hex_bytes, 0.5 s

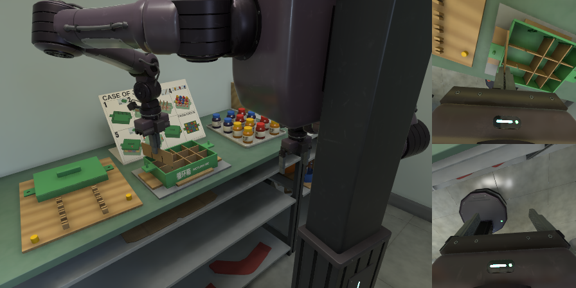R 284 544 912, 0 100 0, 88 0 48, 110. L -222 415 834, 0 100 0, 62 0 79, 2. Base. Camera 1349, -2 43 90, 100 4 0

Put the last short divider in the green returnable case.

80480580380080080000087FA488A47FD7F9AB9FFF800800800
